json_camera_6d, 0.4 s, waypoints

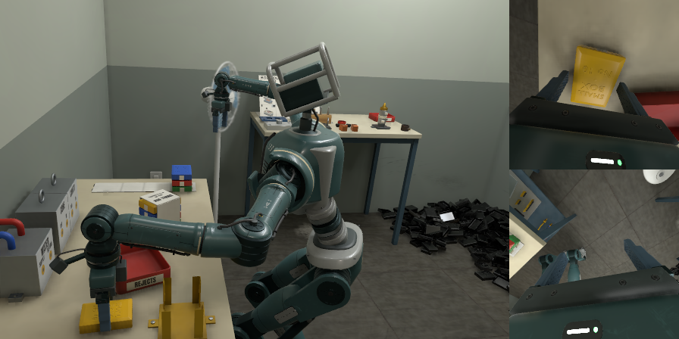R -154 -190 1871, -7 94 34, 27 -31 91, 104. L -319 302 907, -6 94 34, -26 -35 90, 89. Base. Camera 641, 6 -94 -34
{"right": {"position": [-0.154, -0.190, 1.871], "rotation": [-0.961, -0.156, 0.230, 0.268, -0.309, 0.912], "gripper": 0.104}, "left": {"position": [-0.319, 0.302, 0.907], "rotation": [-0.964, 0.031, -0.266, -0.260, -0.349, 0.900], "gripper": 0.089}, "base": [0.000, 0.000, 0.000]}

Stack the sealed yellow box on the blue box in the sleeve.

{"right": {"position": [-0.153, -0.190, 1.871], "rotation": [-0.961, -0.156, 0.230, 0.268, -0.309, 0.912], "gripper": 0.104}, "left": {"position": [-0.320, 0.311, 0.911], "rotation": [-0.964, 0.030, -0.266, -0.259, -0.350, 0.900], "gripper": 0.071}, "base": [0.000, 0.000, 0.000]}
